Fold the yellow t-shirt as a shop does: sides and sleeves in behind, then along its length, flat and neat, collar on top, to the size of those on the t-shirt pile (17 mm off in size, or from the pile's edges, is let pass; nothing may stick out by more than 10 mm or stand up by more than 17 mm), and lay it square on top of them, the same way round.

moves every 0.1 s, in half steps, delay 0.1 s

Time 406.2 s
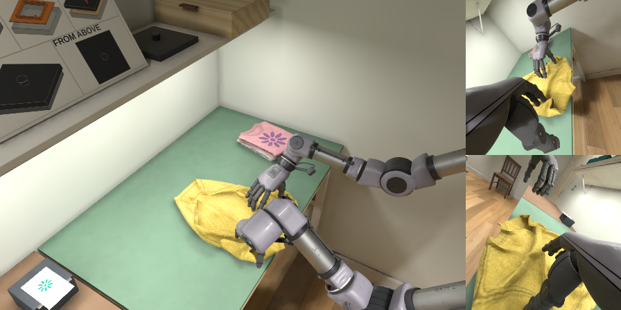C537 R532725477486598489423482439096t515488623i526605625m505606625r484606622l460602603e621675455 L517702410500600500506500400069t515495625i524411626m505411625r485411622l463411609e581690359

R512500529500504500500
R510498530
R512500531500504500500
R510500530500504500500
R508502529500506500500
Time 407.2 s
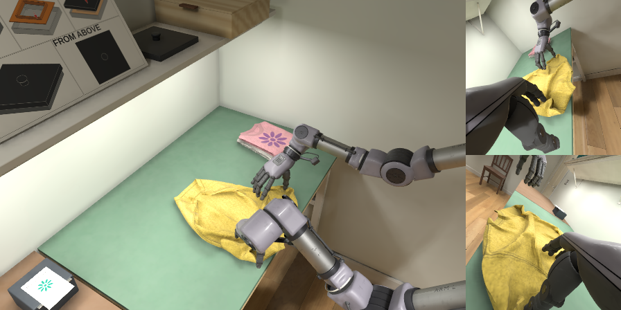C537 R537726494485598490418482446096t515488623i526605625m505606625r484606622l460602603e625672465 L517702410500600500506500400069t515495625i524411626m505411625r485411622l463411609e581690359

R508500529500506500500
R509500528502508501500
R505498525502508501500
R504500520500506500500
R504500516
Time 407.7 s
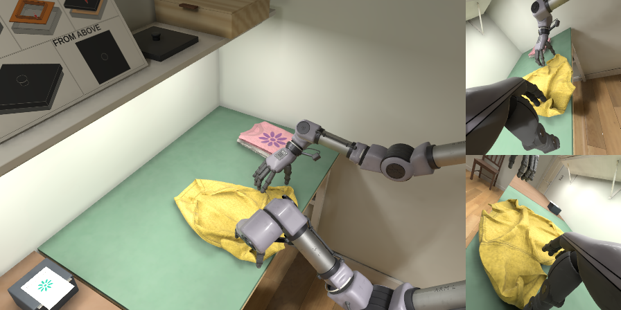C537 R539725501485598491415482451096t515488623i526605625m505606625r484606622l460602603e626672468 L517702410500600500506500400069t515495625i524411626m505411625r485411622l463411609e581690359

R503500511500502500500
hold
R501498502500502500500
hold
R500500500
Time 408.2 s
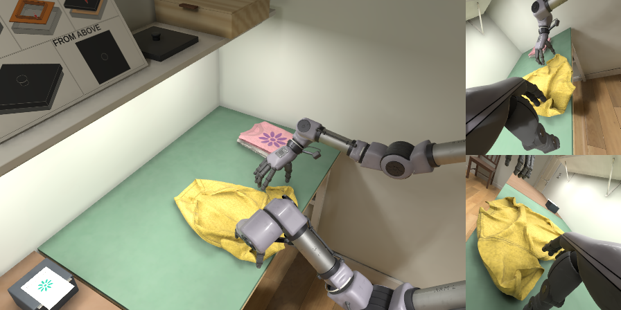C537 R539725504484598492413482453096t515488623i526605625m505606625r484606622l460602603e626671469 L517702410500600500506500400069t515495625i524411626m505411625r485411622l463411609e581690359

hold
hold
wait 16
L502500509502500501500t500501500i500499500m500499500r500499500l500499500
L502500521504502499500t500503500i500497500m500497500r500498500l500498499
L503500538506504500500t500504500i500496500m500496500r500496500l499497499
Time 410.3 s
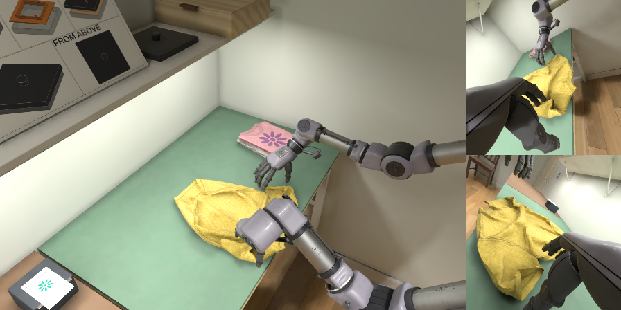C537 R539725503484598492413482453096t515488623i526605625m505606625r484606622l460602603e626671469 L517702411500600501506501400070t515496625i524411626m505411625r485410622l463411609e581690359

L502502555510506501500t500503500i500498500m500498500r500498500
L504504572512508502500t500505500i500496500m500496500r500495500l499494498
L506508585515510500500t500503500i500497500r500497500l499497499
L506512593516512501500t500505500i501494500m500494500r499494500l499496498
L507516590515512500500t500502500i500497500m500497500r500498500
